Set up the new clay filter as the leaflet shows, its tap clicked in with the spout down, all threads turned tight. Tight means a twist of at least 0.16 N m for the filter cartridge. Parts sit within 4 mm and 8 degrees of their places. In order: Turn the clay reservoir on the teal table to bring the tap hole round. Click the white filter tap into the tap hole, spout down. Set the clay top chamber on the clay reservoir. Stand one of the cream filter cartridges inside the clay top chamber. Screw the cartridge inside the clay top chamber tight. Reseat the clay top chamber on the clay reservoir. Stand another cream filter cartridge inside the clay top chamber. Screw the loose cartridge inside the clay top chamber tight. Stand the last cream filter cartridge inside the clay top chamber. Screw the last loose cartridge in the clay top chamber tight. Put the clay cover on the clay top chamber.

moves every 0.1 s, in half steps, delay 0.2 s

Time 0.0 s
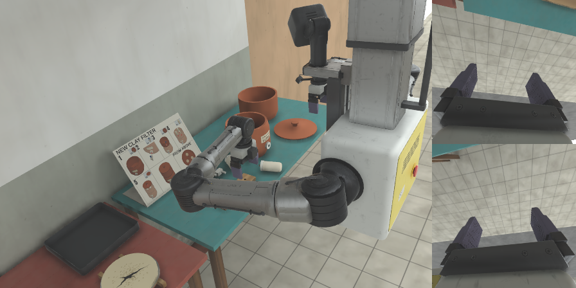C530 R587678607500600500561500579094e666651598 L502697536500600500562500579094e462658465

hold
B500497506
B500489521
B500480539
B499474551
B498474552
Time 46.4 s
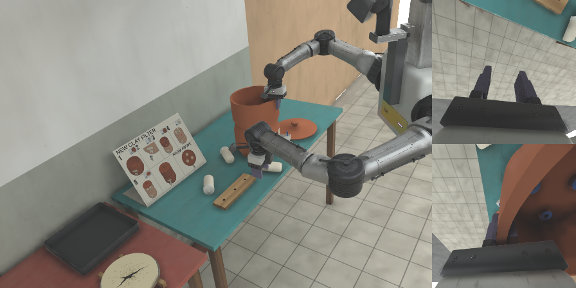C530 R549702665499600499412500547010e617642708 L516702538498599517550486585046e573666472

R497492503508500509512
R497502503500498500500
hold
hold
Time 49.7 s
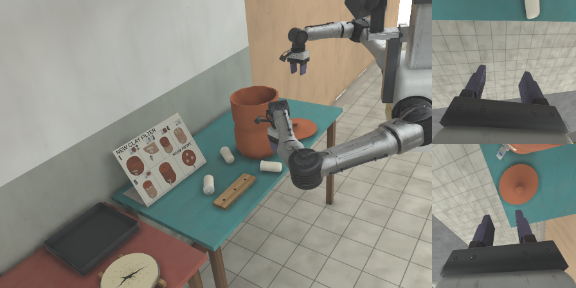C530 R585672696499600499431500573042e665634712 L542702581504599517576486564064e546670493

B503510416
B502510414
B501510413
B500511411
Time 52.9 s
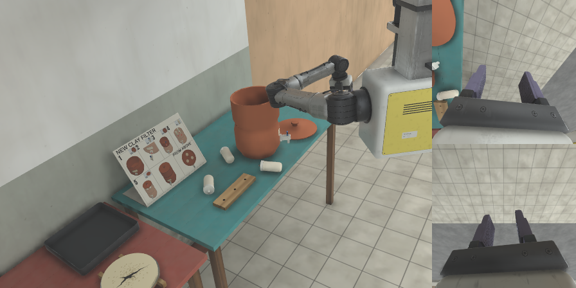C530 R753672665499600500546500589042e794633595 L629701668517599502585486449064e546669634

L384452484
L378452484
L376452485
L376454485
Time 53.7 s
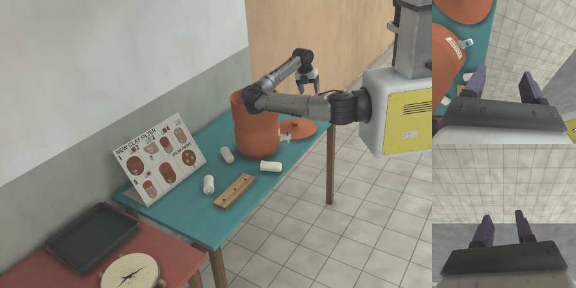C530 R753672665499600500546500589042e795633595 L583683662517598502585486449064e516659606

L373464490
L373464493498496501500
L371468494500492503500
L370470496500490503500
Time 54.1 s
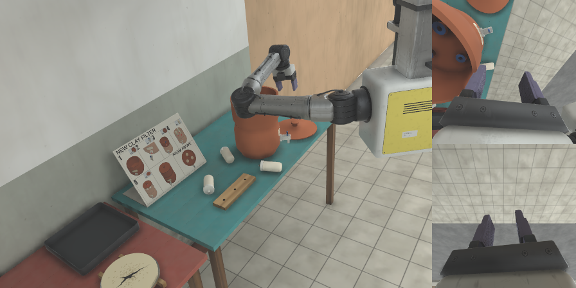C530 R753672665499600500546500589042e795633595 L557675660517598502585486450064e508656592

L369474498498486504500
L369476501497484505500
L368482502497482505500
L366490504497480505500
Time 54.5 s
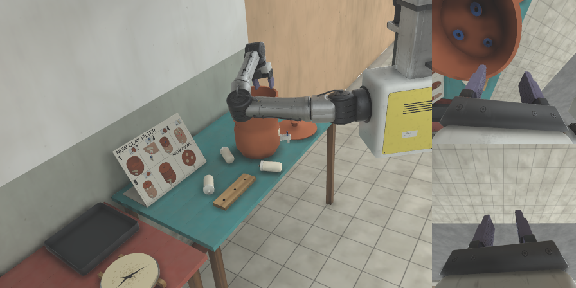C530 R753672665499600500546500589042e795633595 L533669660516599502589487456064e505654585

Re498500501 L367498508498478504500e501488504
L368506512498476507500
L369518517498474507500
L373532519498472507500
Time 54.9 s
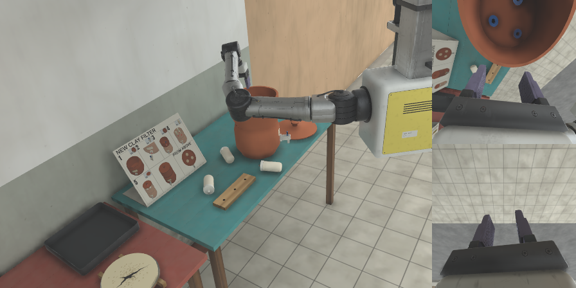C530 R753672665499600500546500589042e795633595 L505667660514599502594488468064e505652584

L383554521498468510500
L395572524498466510500
L415594526498466510500
L438610525498466510500
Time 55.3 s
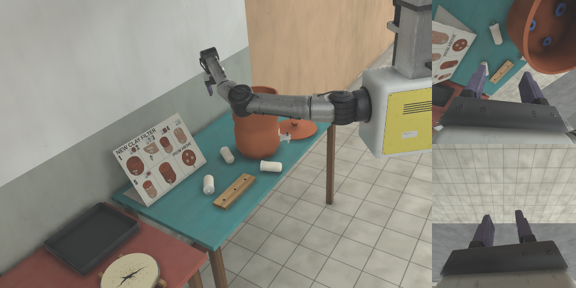C530 R753672665499600500546500589042e794633595 L476675664509600503599492491064e509652594

L464624522499466508500
L487632519499468508500
L506634513501472507500e501554492
L520634509501478507500
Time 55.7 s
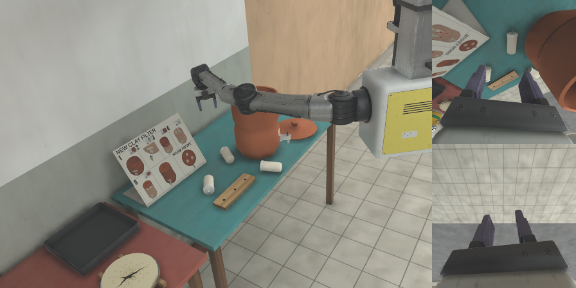C530 R753672665499600500546500589042e794633595 L465697668504600503599496514064e513659602

L533630502501484504500
L543628499500490503500
L547620495
L547610495
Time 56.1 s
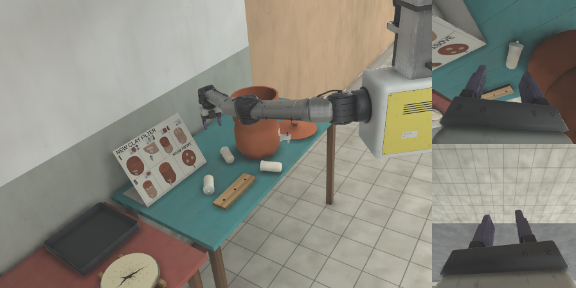C530 R753672665499600500546500589042e794633595 L468721669499600503596500527064e512668599

L536582494
L525552495
L512522498
hold
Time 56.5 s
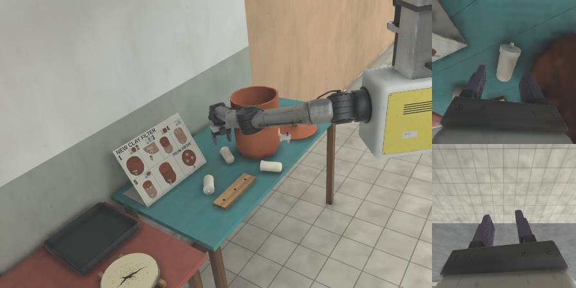C530 R753672665499600500546500589042e794633595 L478745668499600503596501529064e513678595

hold
hold
L503512500
L503528500
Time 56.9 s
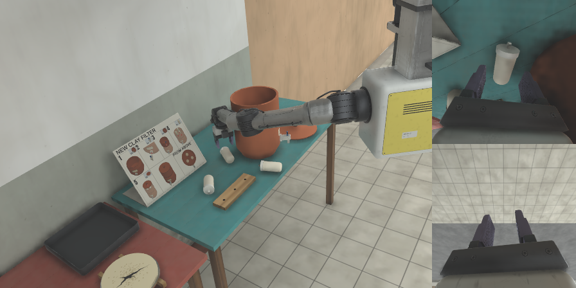C530 R753672665499600500546500589042e794633595 L479747668499600503596500529064e513679595

L504548502
L505562503500502497500
L505564503
L501556502500500500480
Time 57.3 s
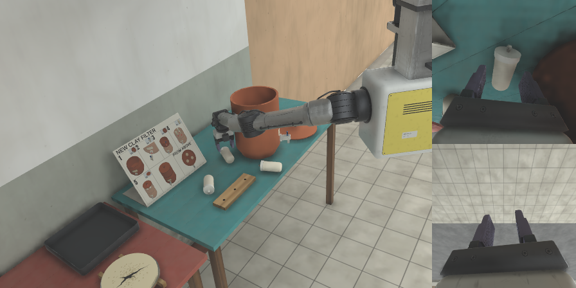C530 R753672665499600500546500589042e794633595 L480753668499600503596500529064e514681596

L498538501
L498522501
hold
L500502500
